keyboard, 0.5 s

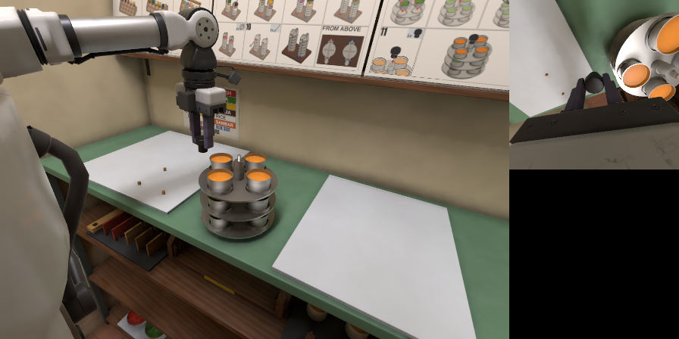R -110 214 526, 0 100 1, 77 1 -64, 32. Camera 364, 2 48 88, 100 -5 0

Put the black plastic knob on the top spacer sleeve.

> d66 r61 s64 q2 x13
